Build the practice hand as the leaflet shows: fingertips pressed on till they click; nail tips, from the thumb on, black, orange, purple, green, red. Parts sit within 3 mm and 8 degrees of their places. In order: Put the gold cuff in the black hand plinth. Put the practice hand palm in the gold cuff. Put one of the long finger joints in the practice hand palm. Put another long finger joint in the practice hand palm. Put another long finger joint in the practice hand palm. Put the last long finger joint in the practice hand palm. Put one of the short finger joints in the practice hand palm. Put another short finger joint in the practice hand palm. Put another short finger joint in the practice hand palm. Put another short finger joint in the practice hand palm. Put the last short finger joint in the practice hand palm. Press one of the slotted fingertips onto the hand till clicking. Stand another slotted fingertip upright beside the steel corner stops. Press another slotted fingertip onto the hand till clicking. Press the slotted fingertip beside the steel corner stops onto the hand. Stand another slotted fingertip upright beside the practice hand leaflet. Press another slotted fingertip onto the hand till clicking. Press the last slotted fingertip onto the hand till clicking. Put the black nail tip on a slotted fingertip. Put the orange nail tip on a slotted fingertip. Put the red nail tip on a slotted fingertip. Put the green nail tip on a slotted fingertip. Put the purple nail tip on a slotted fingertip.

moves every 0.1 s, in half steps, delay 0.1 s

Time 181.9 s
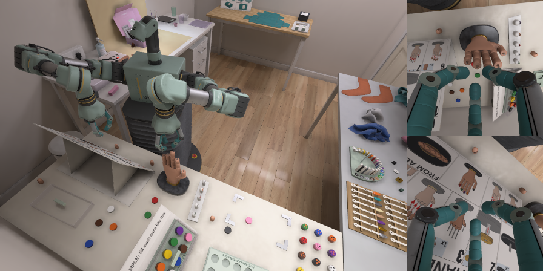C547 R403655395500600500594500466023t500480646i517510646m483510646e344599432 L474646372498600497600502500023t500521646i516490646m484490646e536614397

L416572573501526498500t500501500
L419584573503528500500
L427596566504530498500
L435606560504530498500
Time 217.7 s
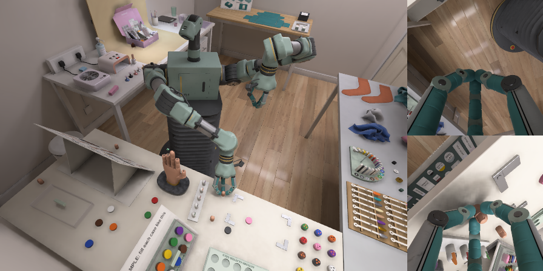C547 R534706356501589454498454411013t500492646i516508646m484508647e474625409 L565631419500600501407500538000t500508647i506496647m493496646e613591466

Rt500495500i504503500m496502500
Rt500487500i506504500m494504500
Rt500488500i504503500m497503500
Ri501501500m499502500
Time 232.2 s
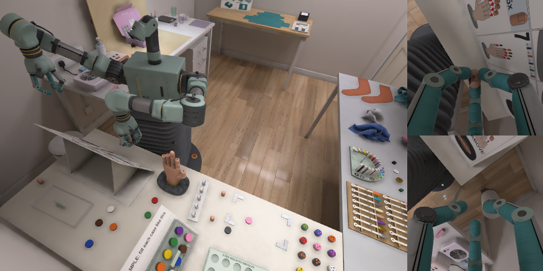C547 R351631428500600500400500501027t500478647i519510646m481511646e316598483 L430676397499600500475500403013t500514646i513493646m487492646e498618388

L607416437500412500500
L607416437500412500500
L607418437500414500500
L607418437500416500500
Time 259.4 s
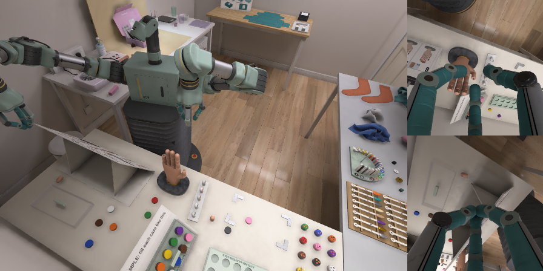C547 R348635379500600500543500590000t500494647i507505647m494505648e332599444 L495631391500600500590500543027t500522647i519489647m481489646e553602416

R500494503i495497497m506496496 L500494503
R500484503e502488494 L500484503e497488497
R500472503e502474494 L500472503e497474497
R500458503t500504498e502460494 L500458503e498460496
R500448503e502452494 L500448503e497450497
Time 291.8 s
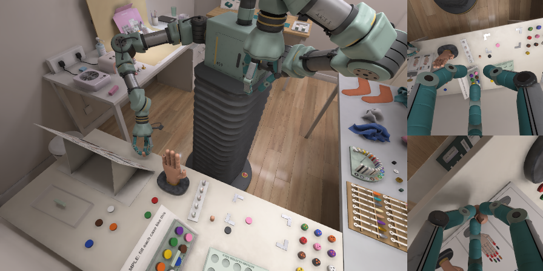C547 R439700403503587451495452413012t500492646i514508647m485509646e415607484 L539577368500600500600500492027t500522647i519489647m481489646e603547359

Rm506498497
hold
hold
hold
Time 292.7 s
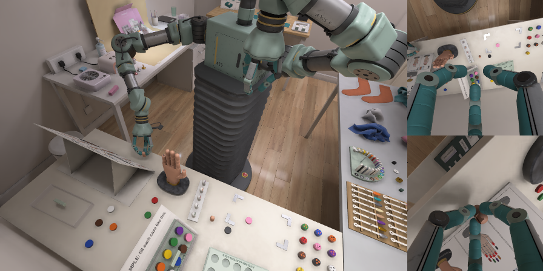C547 R439700403504587451496451413012t500492647i514508647m485509646e415607485 L539577368500600500600500492027t500522647i519489647m481489646e602547359

R500518503
R502526501
R502526501
R502522501
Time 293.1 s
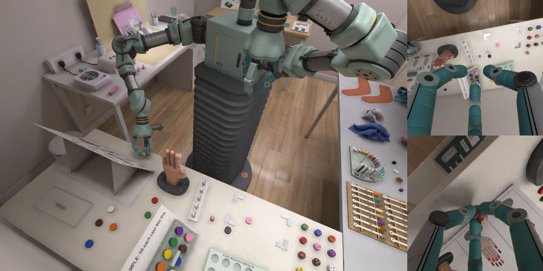C547 R439702403504587451496451413012t500492647i514508647m485509646e416609485 L539577368500600500600500492027t500522647i519489647m481489646e602547359

R502518501
hold
Ri495499498m505499498
Rt500501500i498500500m502500500
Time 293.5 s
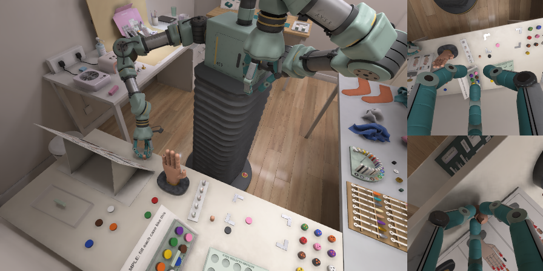C547 R439706403504587451496451413012t500492647i514508647m485509646e416611484 L539577368500600500600500492027t500522647i519489647m481489646e603547359

Rt500499500i501500500m499500500
Rt500497500i502501500m498501500
Rt500496500i503502500m497502500
Rt500495500i504503500m496503500
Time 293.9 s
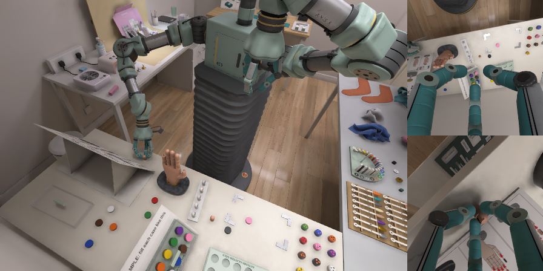C547 R439706403504587451496451413014t500491647i516508647m483509647e416612484 L539577368500600500600500492027t500522647i519489647m481489646e603547359

Rt500486500i507505500m492505500
Ri504503500m495503500
Rm499501500
R502500504t500493501m502499500
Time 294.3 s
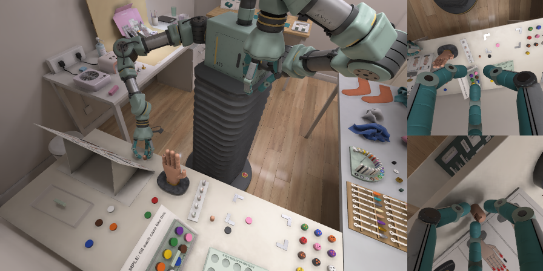C547 R439706402504587451496451413030t500482646i521512647m477513647e416612484 L539577368500600500600500492027t500522647i519489647m481489646e603547359

R502500504t500493501
R502496504
R502490504t500493502m501499500
R502480504t500493502
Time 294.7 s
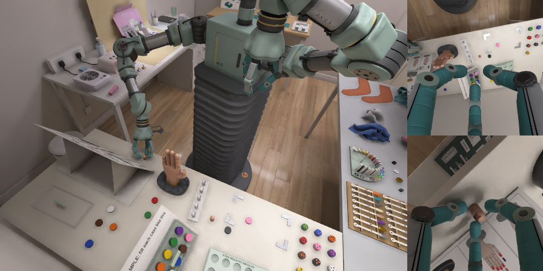C547 R439705402503587451496451413032t500477645i521512647m479513647e416611484 L539577368500600500600500492027t500522647i519489647m481489646e603547359

R500468503t500495502
R502458501t500498501
R502454501t500503500
R503458503t500504499
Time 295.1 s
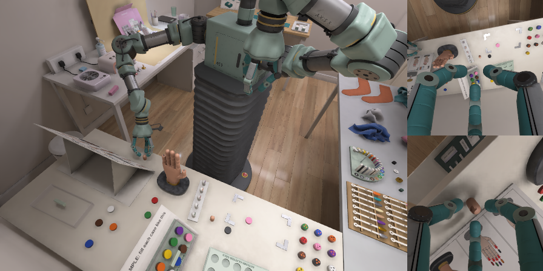C547 R439701403503587451496451413035t500472647i521512647m479512647e416608485 L539577368500600500600500492027t500522647i519489647m481489646e602547359

R502464501
hold
hold
hold
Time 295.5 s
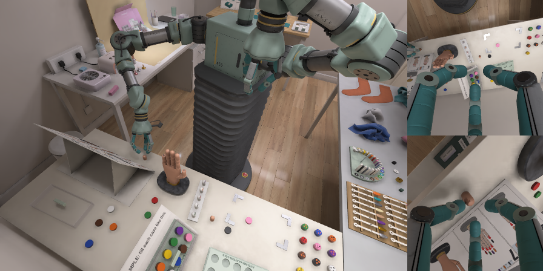C547 R439696403503587451496451413033t500475646i521512647m479512647e415604485 L539577368500600500600500492027t500522647i519489647m481489646e602547359

hold
R502478510500502500500t500501500i497498499m502499499
R504458517503506500500t500504499i493496498m506497498
R505424528506516500500t500501500i498499499m502499500
R506398536508524499500t500504499i495497498m505497499
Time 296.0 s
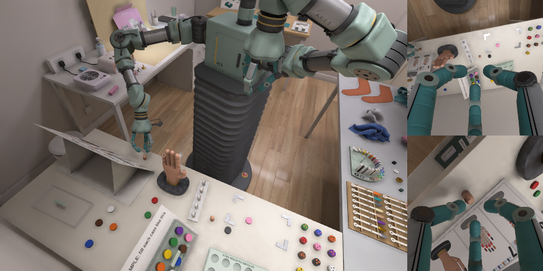C547 R439693404503587451495451413029t500477646i519511646m481511646e414603487 L539577367500600500600500492027t500522647i519489647m481489646e602547359

R506376545511532499500t500500501i502501501m498501501
R508366549514536499500
R509366550515542497500
R509368550517544496500
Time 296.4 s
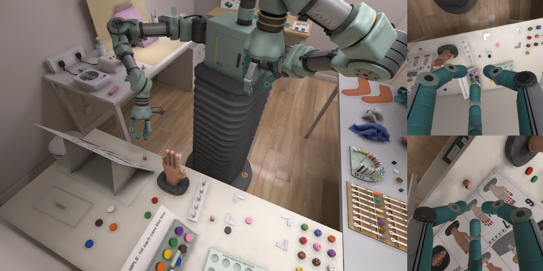C547 R439675410496590456481456412025t500478647i518510646m483510646e412590492 L539577368500600500600500492027t500522647i519489647m481489646e603547359

R508372549517546496500
R508376546518546494500e515406507
R506380545518546494500
R507382543518546492500
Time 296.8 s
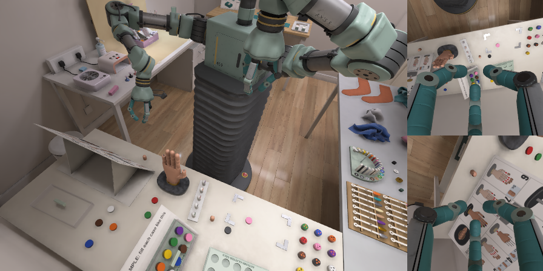C547 R440655418488593466458464417028t500478647i519511647m481511646e413575495 L539577368500600500600500492027t500522647i519489647m481489646e602547359

R506384542516548490500
R506386542516548490500
R506386542515548489500
R506384542515546489500
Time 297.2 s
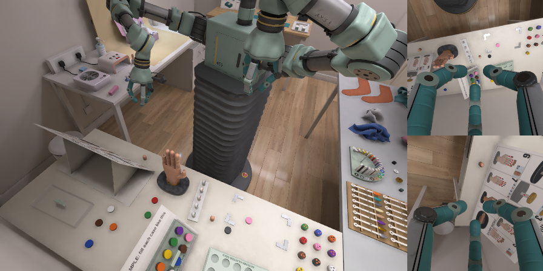C547 R441636425485597478435474428028t500478647i519511647m481511646e417562498 L539577368500600500600500492027t500522647i519489647m481489646e602547359

R506382542513546488500
R505380544512546486500
R505378546510546485500
R506374548510546485500
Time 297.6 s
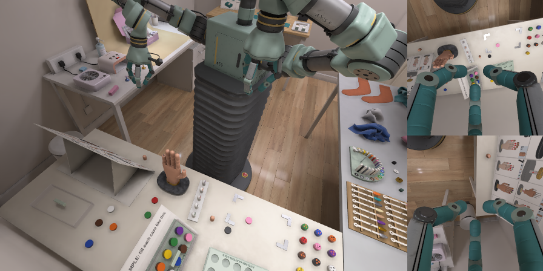C547 R441617432488599490417484446028t500478647i519511647m481511646e420552503 L539577368500600500600500492027t500522647i519489647m481489646e602547359

R505368549509544487500
R507364551509542487500
R507366551506538487500
R506374548505534488500e541446532
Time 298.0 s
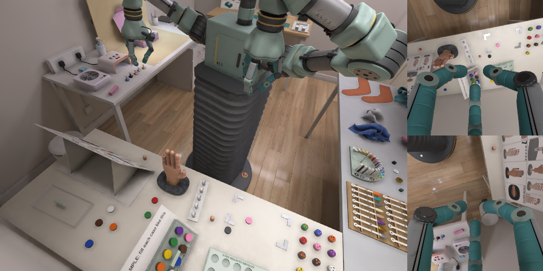C547 R442596440494600497405493468028t500478647i519511647m481511646e425543509 L539577368500600500600500492027t500522647i519489647m481489646e602547359

R506396539502526491500
R505422531502516494500
R504454520
R502478510501504498500
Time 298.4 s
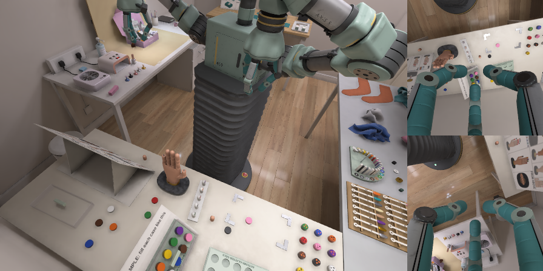C547 R443579447500600499401500484028t500478647i519511647m481511646e431536515 L539577368500600500600500492027t500522647i519489647m481489646e602547359

hold
hold
hold
hold
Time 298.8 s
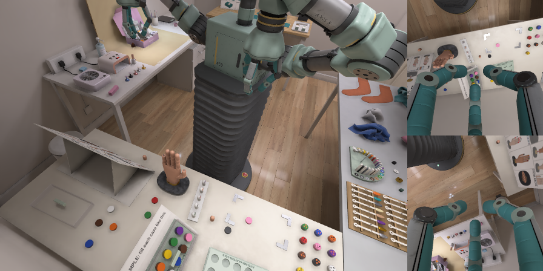C547 R443576448501600500401501486028t500478647i519511647m481511646e432535516 L539577367500600500600500492027t500522647i519489647m481489646e602547359

B498496500
B494485500
B488471501
B483459501
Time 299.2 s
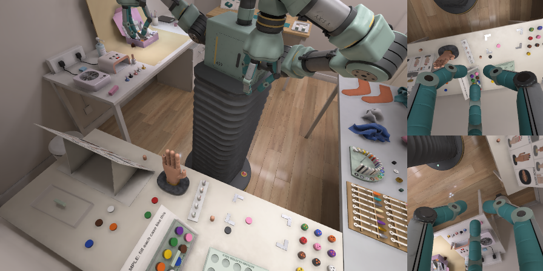C547 R442576450500600501401500486028t500478647i519511647m481511646e431535518 L539577369500600501600501492027t500522647i519489647m481489646e601547362

B480452501
B479451500
B482458500
B487470501
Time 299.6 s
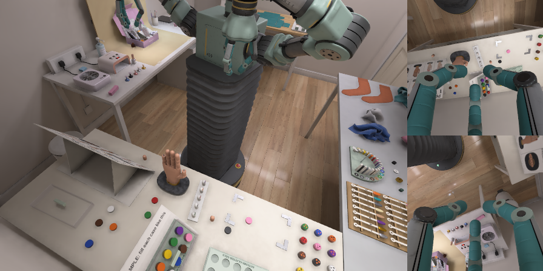C547 R429576473501600499401501486028t500478647i519511647m481511646e421535538 L526576393501600500600499492027t500522647i519489647m481489646e591547380

B494485501
hold
hold
hold
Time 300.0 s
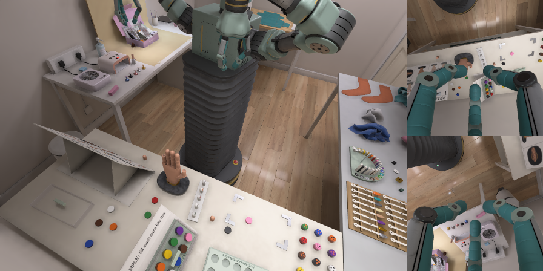C547 R428576476500600500401500485028t500478647i519511647m481511646e417534542 L525577396500600500600500492027t500522647i519489647m481489646e589548388

hold
hold
hold
hold
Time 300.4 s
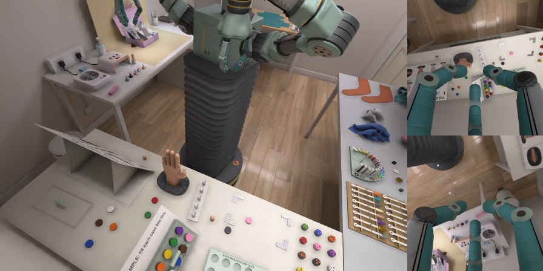C547 R428576476500600500401500485028t500478647i519511647m481511646e417535544 L525577396500600500600500492027t500522647i519489647m481489646e588547388

hold
hold
hold
hold
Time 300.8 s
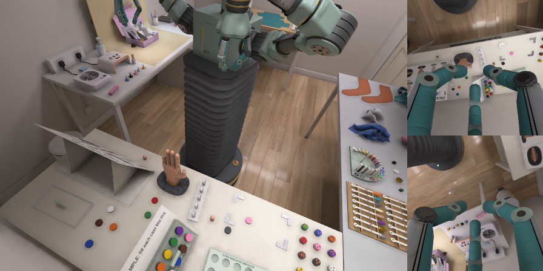C547 R428576476500600500401500485028t500478647i519511647m481511646e417535544 L524577396500600500600500492027t500522647i519489647m481489646e588547388

hold
hold
R502502504 L500500503
R502510501e500512494 L502510501e496512499
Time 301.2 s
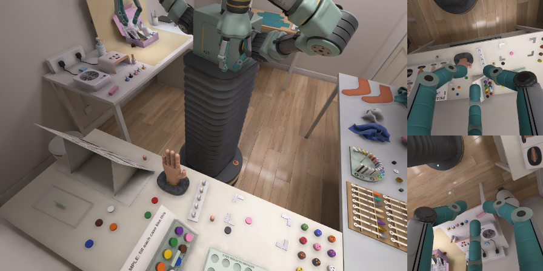C547 R428576476500600500401500485028t500478647i519511647m481511646e417535544 L525577396500600500600500492027t500522647i519489647m481489646e588547388

R501522498e500524494 L503524500e496524499
R502536501e500538494 L502536501e496540499
R502546501e498550496 L502548501e496550499
R502558504e497558495 L500558503e497558497
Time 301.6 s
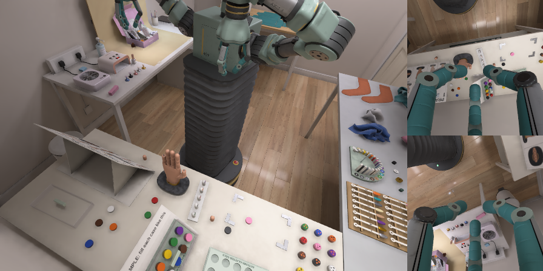C547 R428580476500600500401500485028t500478647i519511647m481511646e416538544 L525581396500600500600500492027t500522647i519489647m481489646e588550388

R502562504e495562496 L502562504e498562496
R502560501e497558495 L502558504e497560497
R502554501e500556494 L503552503e497556497
R502552501e500554494 L502552501e496554499
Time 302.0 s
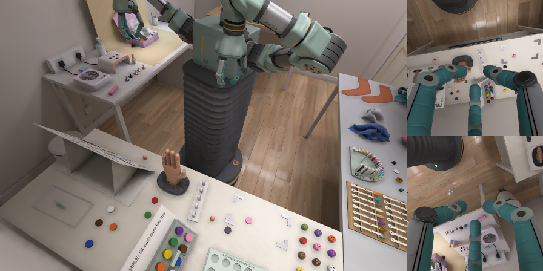C547 R428591476500600500401500485028t500478647i519511647m481511646e416547544 L524591396500600500600500492027t500522647i519489647m481489646e588560387

R503552503e498554496 L502552501e496556499
R503550503e500554494 L502550501e496554499
R502552501e500554494 L502552501e497554500
R502552501e500556494 L502554501e497554500
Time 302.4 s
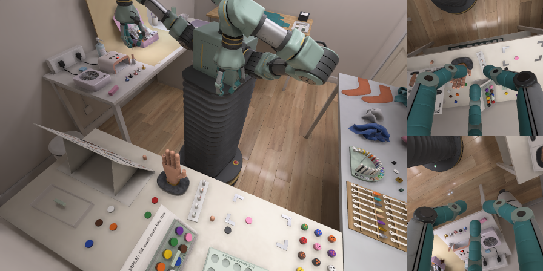C547 R428600476500600500401500485028t500478647i519511647m481511646e416556544 L525600396500600500600500492027t500522647i519489647m481489646e588569387

R502552501e501554496 L502552501e497554500
R502552501e501554496 L502552504e497554500
R503552503e500554497 L502550504e496554499
R503552503e498554496 L502552504e496554499
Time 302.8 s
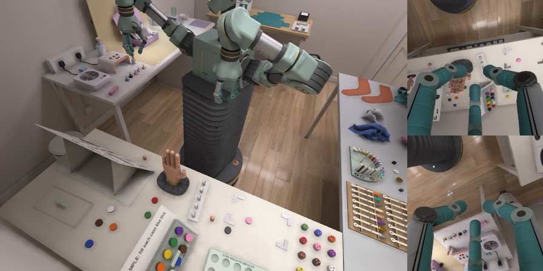C547 R428609476500600500401500485028t500478647i519511647m481511646e416565544 L525609396500600500600500492027t500522647i519489647m481489646e588578388

R502548504e498552496 L502548501e496552499
R500548503e500552494 L502548501e497552500
R500550503e498554496 L502550501e496554499
R502552501e500554494 L502552501e496554499
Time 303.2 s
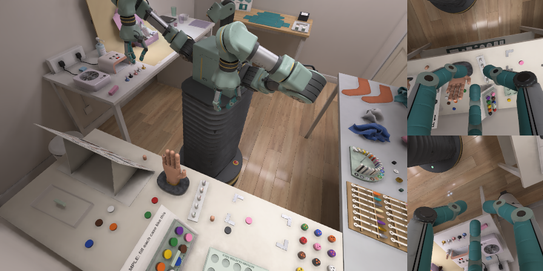C547 R428617476500600500401500485028t500478647i519511647m481511646e416574544 L525618396500600500600500492027t500522647i519489647m481489646e588587387

R502550501e500554494 L502552501e496554499
R502550501e500554494 L502552501e497554500
R502546501e501552496 L502546501e496552502
R502540501e505548494 L502538501e496544505
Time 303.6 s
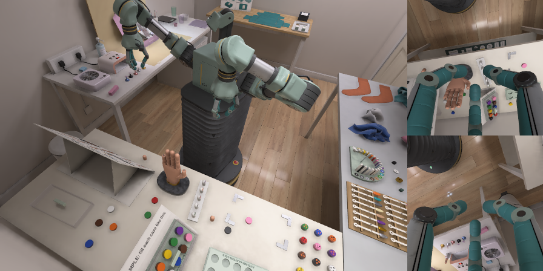C547 R428626476500600500401500485028t500478647i519511647m481511646e416583544 L525627396500600500600500492027t500522647i519489647m481489646e588596387

R502528501e504534495 L500526503e496532505
L502514504
hold
hold
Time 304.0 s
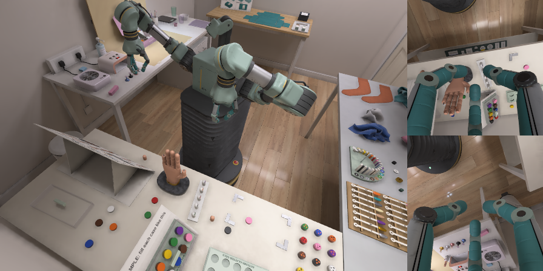C547 R428631476501600500401500485028t500478647i519511647m481511646e417589544 L524631396500600500600500492027t500522647i519489647m481489646e588601388

hold
hold
hold
L487510502500502500500
L470520504500506500500
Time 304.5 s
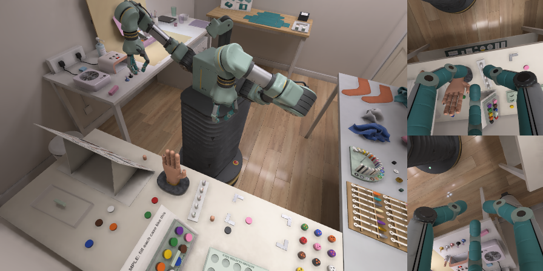C547 R428631476500600500401500485028t500478647i519511647m481511646e417589544 L524631396500600500600500492027t500522647i519489647m481489646e588602388

L444538504500514500500
L420552505500520500500
L403566506500528500500
L391572507500532500500
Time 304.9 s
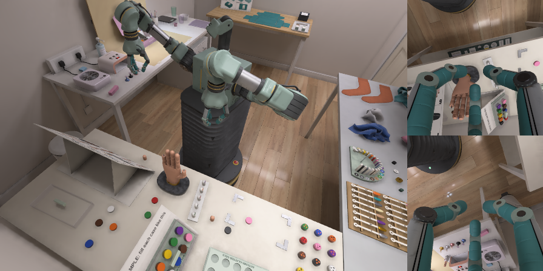C547 R428631476500600500401500485028t500478647i519511647m481511646e417589544 L515638397501600500599500485027t500522647i519489647m481489646e581604386

L388574507499538502500
R503498503 L387576508499542502500
L390576508499544502500
L390574508500546503500
